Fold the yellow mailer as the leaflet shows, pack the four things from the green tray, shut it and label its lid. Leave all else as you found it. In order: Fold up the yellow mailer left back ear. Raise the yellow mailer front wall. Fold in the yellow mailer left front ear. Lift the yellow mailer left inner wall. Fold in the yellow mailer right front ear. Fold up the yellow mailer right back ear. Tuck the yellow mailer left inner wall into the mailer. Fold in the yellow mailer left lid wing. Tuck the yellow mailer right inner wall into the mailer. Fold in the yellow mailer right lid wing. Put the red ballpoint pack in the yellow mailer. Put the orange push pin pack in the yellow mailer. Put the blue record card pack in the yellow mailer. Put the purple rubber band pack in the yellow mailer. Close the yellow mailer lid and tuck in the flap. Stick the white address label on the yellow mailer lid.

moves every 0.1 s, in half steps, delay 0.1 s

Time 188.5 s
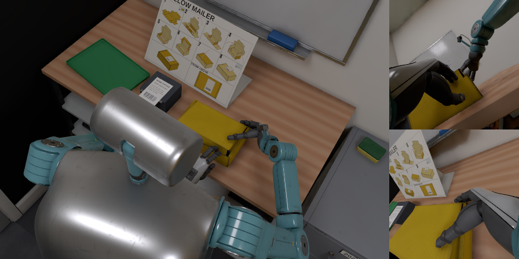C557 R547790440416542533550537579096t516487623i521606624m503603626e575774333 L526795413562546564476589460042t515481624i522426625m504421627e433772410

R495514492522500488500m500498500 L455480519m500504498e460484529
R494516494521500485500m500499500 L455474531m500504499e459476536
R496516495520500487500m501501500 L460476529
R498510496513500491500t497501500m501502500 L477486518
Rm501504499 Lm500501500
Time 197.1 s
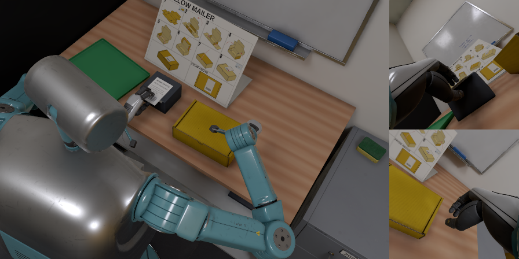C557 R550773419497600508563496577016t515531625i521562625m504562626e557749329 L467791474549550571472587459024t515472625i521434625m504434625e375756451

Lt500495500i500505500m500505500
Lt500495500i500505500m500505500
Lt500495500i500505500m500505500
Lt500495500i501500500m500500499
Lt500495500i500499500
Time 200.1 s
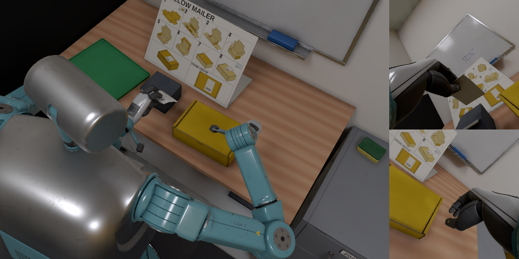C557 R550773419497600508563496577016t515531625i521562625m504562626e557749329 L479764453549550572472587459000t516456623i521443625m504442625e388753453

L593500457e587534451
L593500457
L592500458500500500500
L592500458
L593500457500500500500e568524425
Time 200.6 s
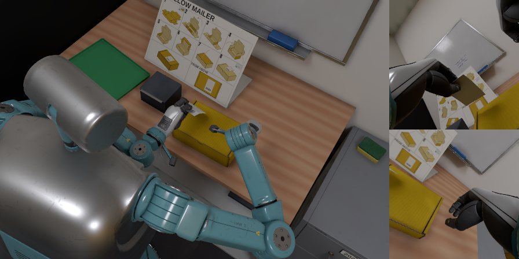C557 R550773419497600508563496577016t515531625i521562625m504562626e557749329 L504764441548550572473587458000t516456623i521443625m504442625e413760441

L593500457e565524415
L585502461
L553502476
hold
L500500500t500499500
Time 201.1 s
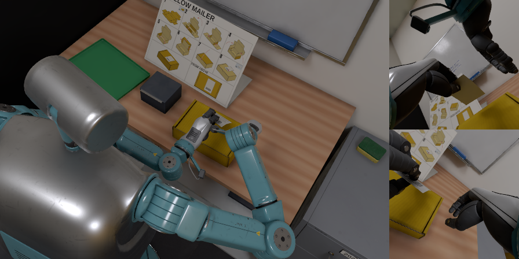C557 R550773419497600508563496577016t515531625i521562625m504562626e557749329 L524764432547550573473587458000t516456623i521443625m504442625e430763423

hold
L502500501500500500500
hold
L499506502500498500500
L497514501500496500500
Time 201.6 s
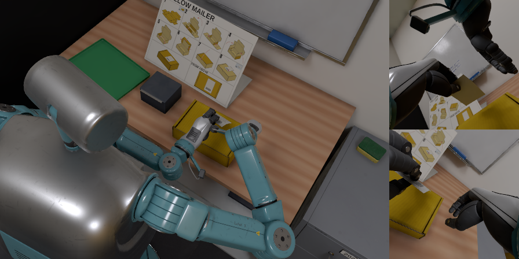C557 R550773419497600508563496577016t515531625i521562625m504562626e557749329 L524764433547550573473587458000t516456623i521443625m504441625e430763423

L497520501500496500500
L497524501500496500500
L500532504500496500500
L501540506e495518478
L501546506e492522476
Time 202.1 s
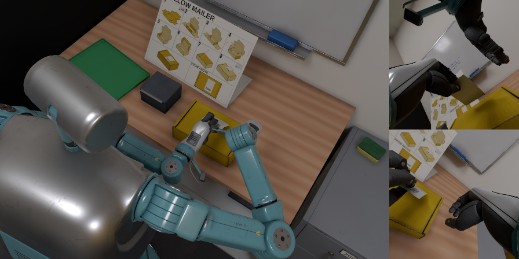C557 R550773419497600508563496577016t515531625i521562625m504562626e557749329 L523771433545550574474587457000t516456623i521443625m504441625e430764420

L501548506
L502544504
L502538501
L501532498
L501532498e508494498
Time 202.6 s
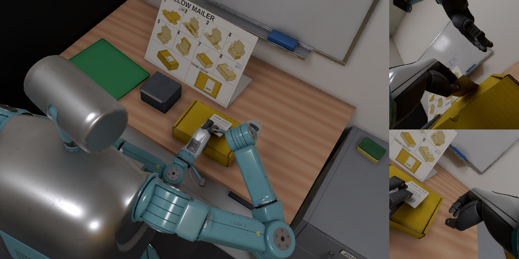C557 R550773419497600508563496577016t515531625i521562625m504562626e557749329 L524783434545550574474587457000t516456623i521443625m504442625e428768415

L500524500e510490504
L501512503
hold
hold
hold
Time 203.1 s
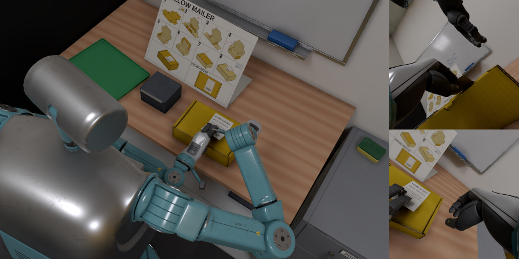C557 R550773419497600508563496577016t515531625i521562625m504562626e557749329 L524787434545550574474587457000t516456623i521443625m504442625e430767414

R487508532500496500500 Lt500499500
R472516563500492500500 L500498500t500501500i500501500
R466520578500490500500 L501496503i500499500m500499500
R468520577500490500500 L501494503t500502500i500498500m500498500
R470520575501490498500 L501494503t500503500i500497500m500497500
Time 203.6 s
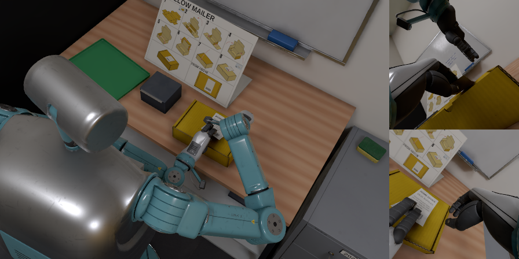C557 R545777432496600507559496581016t515531625i521562625m504562626e554755340 L524786434544550574474587457000t516457623i521443625m504441624e430767414

R467520571501492498500 L502494504t500503500i500496500m500496500e497504498
R466524559500494500500 Lt500504500i500498500m500498500e497506493
R465526544500496500500 L500498500i500499500m500501500
R470526529 L500496500i500501500m500503500
R477526518 Lm500502500
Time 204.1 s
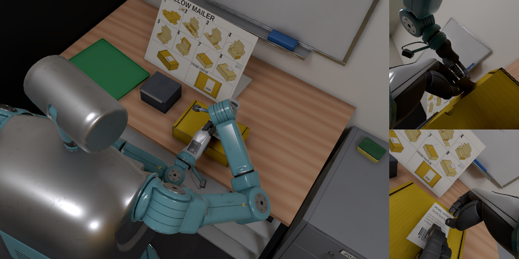C557 R536783448497600507554496584016t515531625i521562625m504562626e546760357 L524785435545550574474587457007t515462623i521440625m504439624e429768414

R487522509
R496518502
R498518499
R500518500
Rt500499500 L500500500
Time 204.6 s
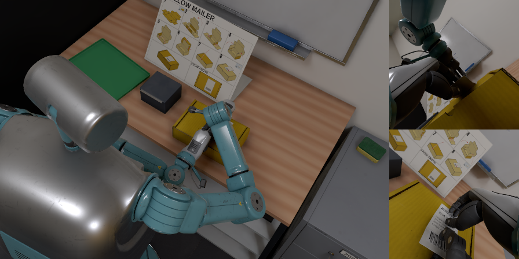C557 R533788449497600508554495584014t515533624i521562625m504562626e544762358 L524785435545550574474587457007t516463624i521440625m504440624e429768414

Rt500498500m500501500 Lt500499500
R499512497
Rt500497501 Lt501498500
Rm500502501
Rt499496501
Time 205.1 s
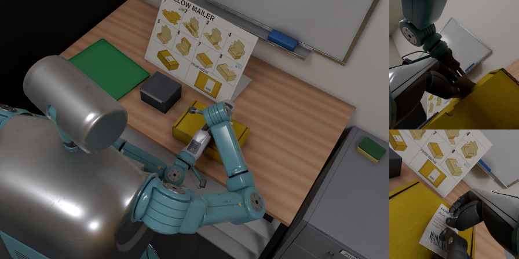C557 R533788450497600508554495584013t515534624i521562625m504562625e543762358 L524785435545550574474587457006t516461624i521440625m504440624e429768414

Rt499495501
L502500504
Rt499494502m500502502
hold
Rt499493502m500503502
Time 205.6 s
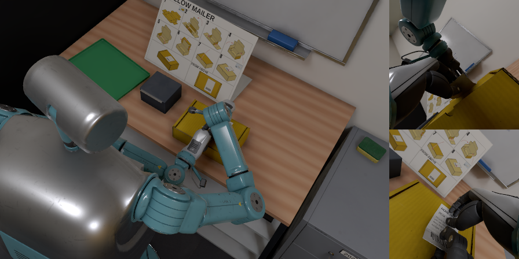C557 R533788450497600508554495584013t515533624i521562625m504561625e543762358 L524785435545550574474587457005t516461624i521440625m504440624e429768414

Rt499493501
L498500496
Rt499492501 L493500489
Rm500504502 L490502482t500501499
L488500478t499504500
Rt499492502m500505502 L483498478t499506501i500499501m500499501e485516490
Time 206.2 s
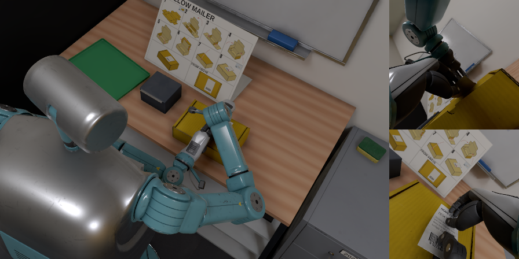C557 R534788450497600508554495584014t515533624i521562625m504561625e543762358 L523785432545550574474587457006t516461623i521440625m504440624e428769414

L478496479e476524490
Rt499492502 L462488497i500499500e462526507
Rm500505502 L439476526t500502500e442520539
Rt499491501 L427474549e431514561
Rt499491501 L428482563t500501500e428506563
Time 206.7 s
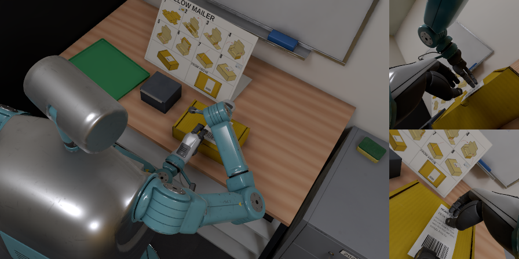C557 R534788450497600508554495584015t515532624i521562625m504562625e543762358 L514782431545550574474586457012t515467624i521439625m504439625e419774416

L430490570e427500560
L432490571e426494558
L447494554e443494542
L476498527
Rm499504501 L496500507
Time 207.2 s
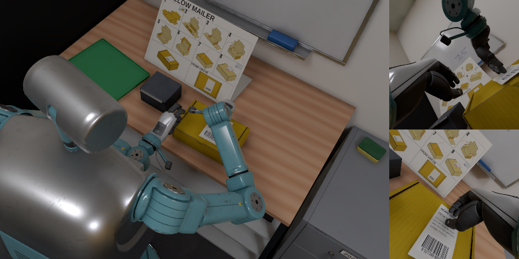C557 R533788450497600508554495584017t515530624i521562625m504563625e544762358 L495778448545550574474587457013t515468624i521439625m504439625e400774432

hold
Rt499494501
R495514492
R490514482t500501500i500498499m501500500
R484514473t501507499i500495499m501497499
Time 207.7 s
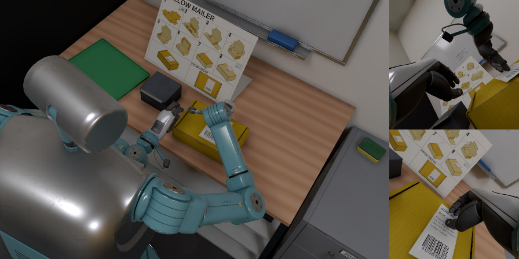C557 R533788449497600508554495584017t515531624i521562625m504566626e544763357 L495778449545550574474587457013t515468624i521439625m504439625e399774432

R481514469t501511497i500492498m501494498
R481512469t501509497i499492498m500494499
R483510471t500503499i500497499
R483510471t500498501i500502500m500499501
R482510472t499489503i500508502m500503502
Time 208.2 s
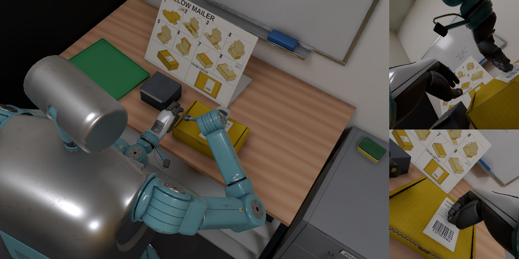C557 R529789442497600508554495584000t516542621i521555623m504560624e544764353 L495778449545550574474587457013t515468624i521439625m504439625e399774432

R480510471i500507502e504500482
R480510471m500504502
R486510477t500495502
R492510486t500496501
Rt500496501m499499501
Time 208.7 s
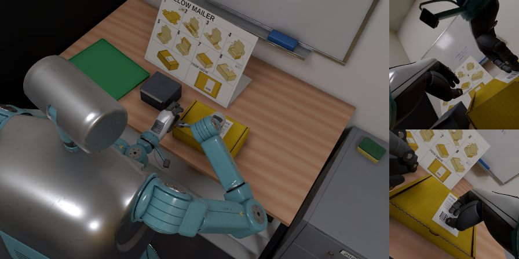C557 R525789436497600508554494584015t515533624i521562625m504565625e544765349 L495778449545550574474587457013t515468624i521439625m504439625e399774432

hold
hold
R500498496t500490501i500506500m500505501 L496496500t500506500i500494500m500494500
R500484496t500483500i500512500m500512501 L489492498t500511500i500488500m500488500
R508470495t500482499i500516500m500518500 L488492497t500514500i500485500m500486500
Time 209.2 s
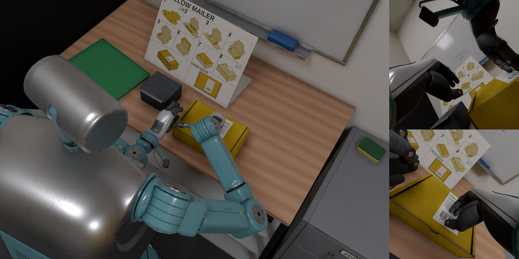C557 R524788436497600507554495584025t515526625i521565625m504567626e545764349 L494777449545550574474587457020t515471624i521436625m504436625e399774432

R517462492t500491499m500511499 L488492497i500490500m500490500
R540456480m501504499 L488492497t500506500
R561450470 L487490499
R572448465t500501500m500499500 L487490499
R572450465 L488492497
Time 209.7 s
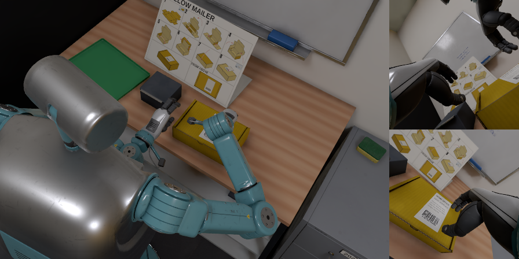C557 R537775430497600507554496584050t515514624i521579625m504580625e552757344 L490775448545550574474587457044t515483624i521423625m504423625e396774433

R572450465 L488492497
R565452468 L488492497
R540470480
hold
R503500499
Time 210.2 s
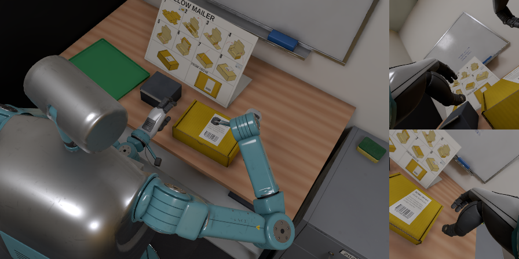C557 R549766423496600507554496584050t515514624i521579625m504579625e557749335 L488773447545550574474587457045t515483624i521423625m504423625e394774434

hold
R500500500
hold
hold
hold
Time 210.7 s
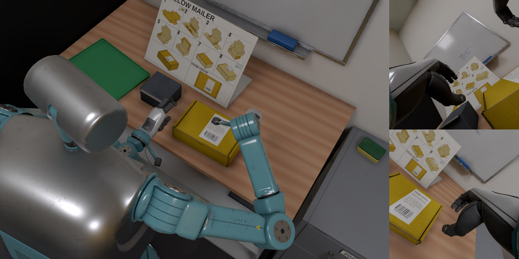C557 R549766423497600507554496584050t515514624i521579625m504579625e557748335 L488773447545550574474587457045t515483624i521423625m504423625e394774434

hold
hold
hold
hold
hold
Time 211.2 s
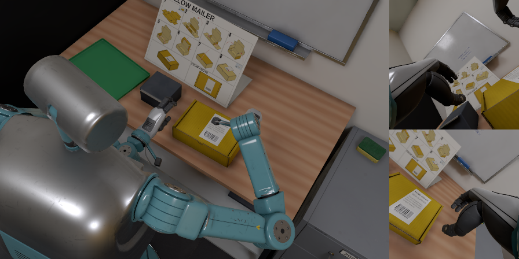C557 R549766423497600507554496584050t515514624i521579625m504579625e557748335 L488773447545550574474587457045t515483624i521423625m504423625e394774434

done
